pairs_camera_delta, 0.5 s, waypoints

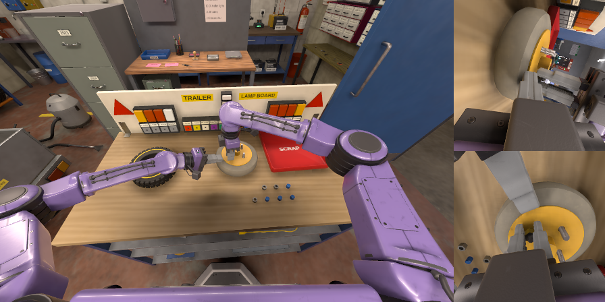R 14 19 643, 0 67 74, -22 -73 65, 16. L -34 31 648, 85 -4 53, 33 -73 -59, 0. Base. Head -1 48. Camera 569, 0 -67 -74

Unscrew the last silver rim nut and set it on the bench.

R: position x=+3 y=+1 z=-4 rotation rx=+0.0 ry=-25.5 rz=-28.4 grip=-16 | L: position x=+0 y=+3 z=+5 rotation rx=-0.3 ry=-0.5 rz=+0.4 | base forward=+0 left=+0 turn_left=+0.0
